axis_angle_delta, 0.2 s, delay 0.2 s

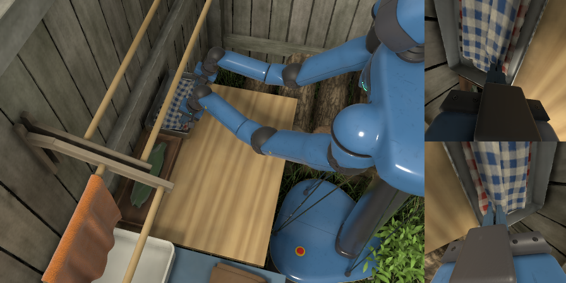R 746 -194 51, 43 6 -90, 89 13 44, 8. L 719 2 52, 43 6 -90, -89 -12 -44, 2. Base. Camera 152 812 1423, 25 -47 -85, -91 -41 -5

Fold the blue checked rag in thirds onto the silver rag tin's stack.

right position: -0.4 0.0 0.8; rotation: 0.01 -1.00 -0.01 0.5; gripper: 1.4
left position: -0.4 0.0 0.9; rotation: 0.23 -0.97 -0.06 0.3; gripper: 1.5
base: 0.0 0.0 0.0
